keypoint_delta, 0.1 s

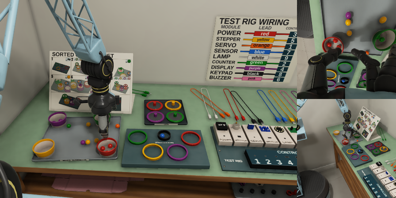R -167 593 693, 0 100 1, -9 -1 100, 28, tips 0 -27 176, 30 125 157, 0 25 179, -30 124 157. Camera 679, 1 54 84, 100 -1 0

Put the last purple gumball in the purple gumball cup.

R446498496509500498491500503t500500500i500500500m500500500r500500501
